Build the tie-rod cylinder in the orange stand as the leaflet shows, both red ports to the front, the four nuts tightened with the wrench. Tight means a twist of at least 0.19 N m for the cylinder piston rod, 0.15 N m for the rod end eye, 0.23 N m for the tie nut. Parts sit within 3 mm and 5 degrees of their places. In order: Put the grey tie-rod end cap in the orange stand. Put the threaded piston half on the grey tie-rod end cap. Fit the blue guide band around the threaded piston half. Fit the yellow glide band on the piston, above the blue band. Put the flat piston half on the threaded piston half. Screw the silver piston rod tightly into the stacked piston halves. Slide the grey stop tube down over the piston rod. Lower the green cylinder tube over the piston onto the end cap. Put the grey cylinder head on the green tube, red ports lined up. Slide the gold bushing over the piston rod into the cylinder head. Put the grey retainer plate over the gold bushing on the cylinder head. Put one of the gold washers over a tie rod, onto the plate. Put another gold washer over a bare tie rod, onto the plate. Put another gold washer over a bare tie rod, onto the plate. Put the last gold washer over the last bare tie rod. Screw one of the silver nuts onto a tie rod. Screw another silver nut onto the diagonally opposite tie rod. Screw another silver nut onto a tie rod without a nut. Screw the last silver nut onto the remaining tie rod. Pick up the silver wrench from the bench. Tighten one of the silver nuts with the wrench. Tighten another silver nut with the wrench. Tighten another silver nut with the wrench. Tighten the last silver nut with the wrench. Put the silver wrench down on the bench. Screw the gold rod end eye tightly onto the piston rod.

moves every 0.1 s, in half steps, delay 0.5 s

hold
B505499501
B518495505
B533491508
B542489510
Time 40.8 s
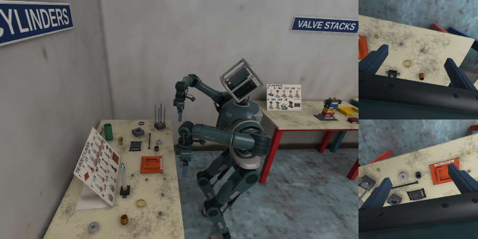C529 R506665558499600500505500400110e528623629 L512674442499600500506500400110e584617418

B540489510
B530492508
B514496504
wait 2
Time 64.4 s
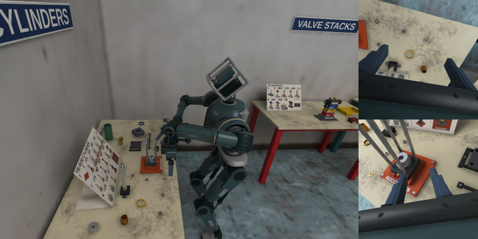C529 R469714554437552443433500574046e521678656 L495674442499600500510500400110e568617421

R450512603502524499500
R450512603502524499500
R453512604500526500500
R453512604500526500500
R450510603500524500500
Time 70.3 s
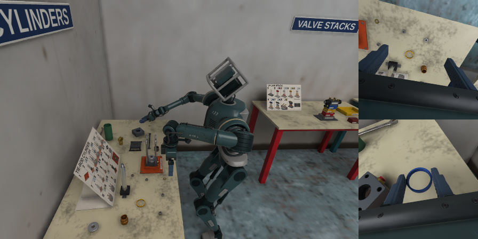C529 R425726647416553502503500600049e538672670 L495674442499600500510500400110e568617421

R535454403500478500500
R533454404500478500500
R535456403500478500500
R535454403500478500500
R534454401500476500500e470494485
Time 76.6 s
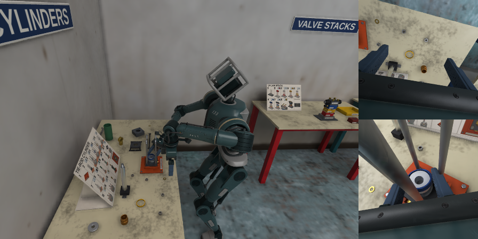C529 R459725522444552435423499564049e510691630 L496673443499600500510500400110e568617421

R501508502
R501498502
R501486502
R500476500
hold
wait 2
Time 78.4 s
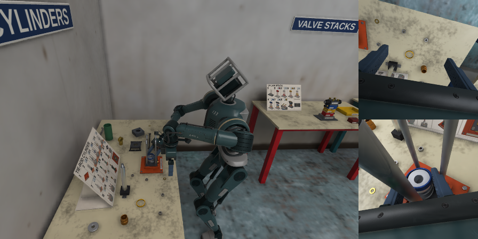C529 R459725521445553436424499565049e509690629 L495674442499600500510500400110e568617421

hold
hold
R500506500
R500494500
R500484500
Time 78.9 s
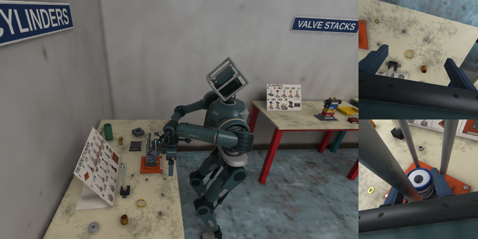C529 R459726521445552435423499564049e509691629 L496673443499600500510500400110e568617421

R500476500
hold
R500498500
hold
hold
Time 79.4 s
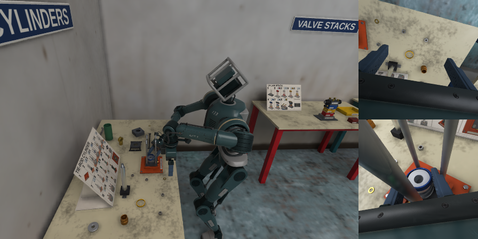C529 R459725521445553436424499565049e509690629 L495674442499600500510500400110e568618421

hold
R497502497
R493506494
R493510494
R493514494502502499500
R493518494
R495518493502500499500
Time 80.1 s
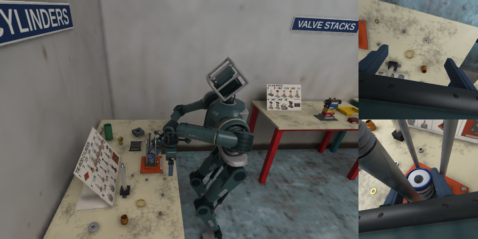C529 R459723521445553436424499565049e508690629 L495674442499600500510500400110e568617421

R493518494
R493518494
R496516495
R496516495
hold
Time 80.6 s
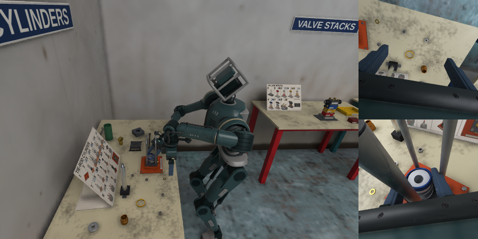C529 R458724521444552436424499565049e509691629 L496673443499600500510500400110e568617421

R496516495
hold
hold
R496506495e491488495
R496496495
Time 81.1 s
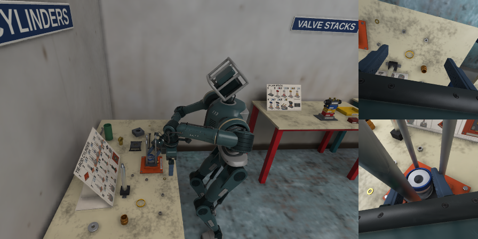C529 R458726521444552436424498565049e510692628 L496673443499600500510500400110e568617421

R496484495
R498476494
hold
hold
R497498497
hold
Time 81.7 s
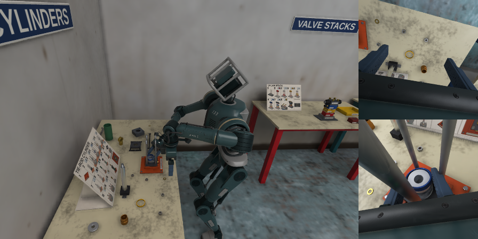C529 R458726521444552436424499565049e509691628 L495674443499600500510500400110e568617421

hold
R496500491503500497500
R495504487
R495508487503498497500
R495512487
R495516487
R495520487
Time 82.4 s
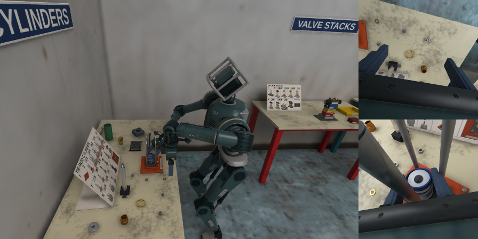C529 R458723521444553436424499565049e508690628 L496673443499600500510500400110e568617421

R495524487
R496526486
R495526487
R494524485
R494520485
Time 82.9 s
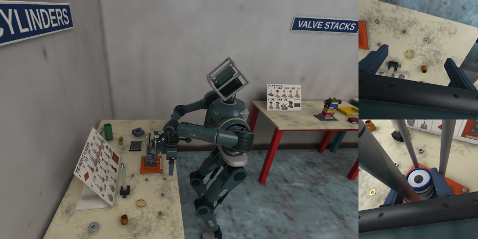C529 R458723521444553436424498565049e508690628 L496673443499600500510500400110e568617421

hold
hold
R495508487
R495496487
R494484485
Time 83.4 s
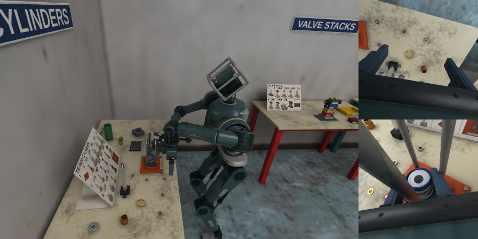C529 R458726521444553436424499565049e509691628 L496673443499600500510500400110e568617421

R494476485e480474489
R496476486e485480491
R496486491
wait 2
R496494495
R500494500
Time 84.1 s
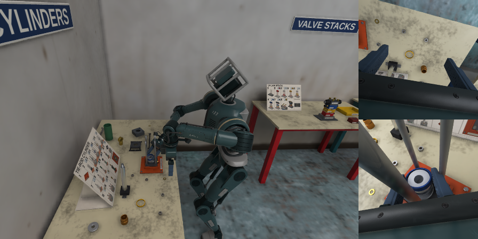C529 R458724520445555437424499565049e507689627 L495673442499600500510500400110e568617421

R501496502499498503500
R502498504
R502500506
R504500505
R505502507500500500500
R506504508
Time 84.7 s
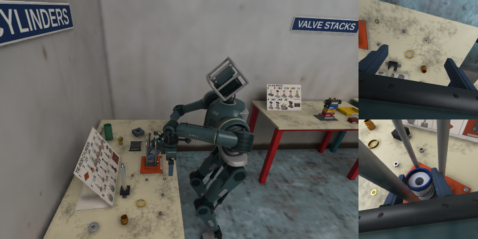C529 R458723520445554436424499565049e508689628 L495673442499600500510500400110e568617421

hold
hold
hold
R500502500495500504500
R501500497490500508500
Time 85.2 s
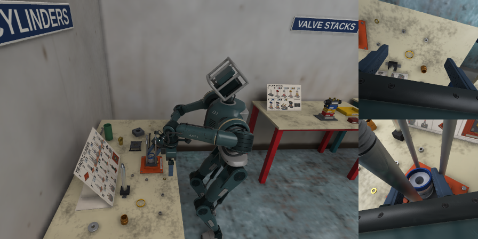C529 R459723522445553436424499564049e508689630 L495674442499600500510500400110e568617421

R502494490487498510500e543564495
R498494494487500510500e572598485
R497496499489500509500e579596476
R496498500489502511500e573578472
R496498500488502512500e563558474
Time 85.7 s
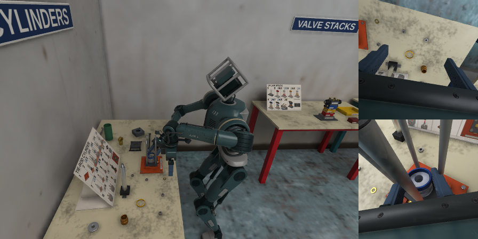C529 R460723522444550434424499565049e510691631 L495674442499600500510500400110e568617421

R496498502489502509500e550542479
R498498501493502505500
hold
hold
R500502500
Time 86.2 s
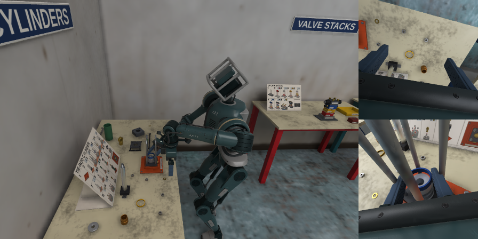C529 R459723521440536429423500564049e529714626 L495674442499600500510500400110e568617421

R502504499499500503500e512508493
R502508499e514510492
R501508497
R500508500
R500508500
R498508501e508506494
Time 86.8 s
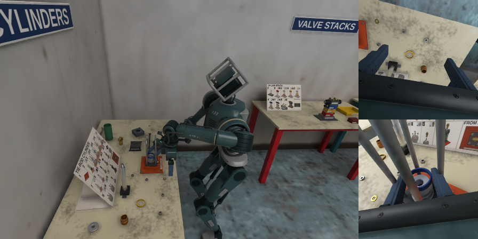C529 R459723521438532428424500565049e534717624 L495674442499600500510500400110e568617421

R500508500e510508492
hold
hold
hold
hold
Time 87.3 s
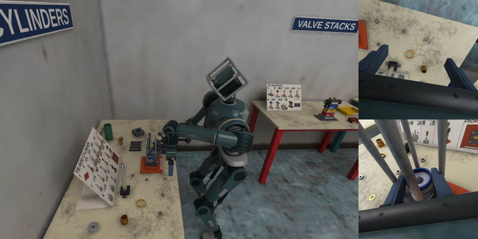C529 R459725521438531428424499565049e535719622 L495674442499600500510500400110e568617421

hold
R501504502502500499500
R502508504e510506494
R503508503e516510491
R504506505499502498500e515510494
R502504506e514508496
R504506505500500500500e514508496
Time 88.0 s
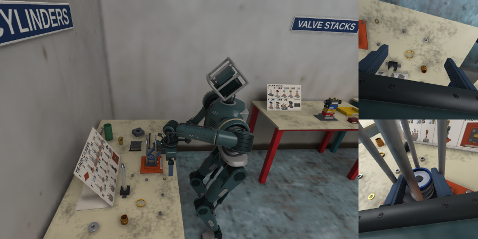C529 R459726521438532428424499565049e536719622 L495674442499600500510500400110e568617421

R503508503e513506495
R501508502e512506493
hold
R500504500
hold
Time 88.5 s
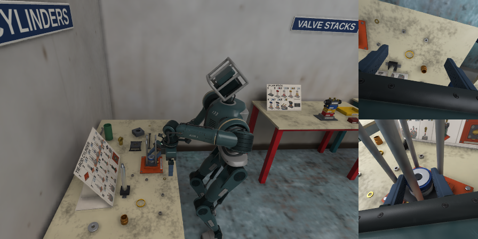C529 R460728522438533429424500565049e540721621 L495674442499600500510500400110e568617421

hold
R499502498
R499500498e507506491
Re510508487
R499502498
hold
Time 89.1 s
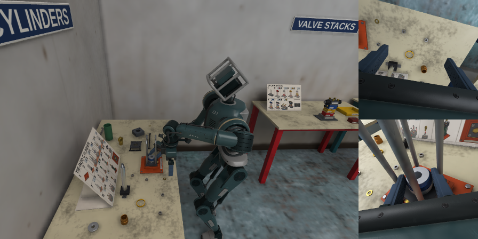C529 R460729523438532428424500565049e542722620 L495674442499600500510500400110e568617421

hold
hold
R500502500500500500503
hold
hold
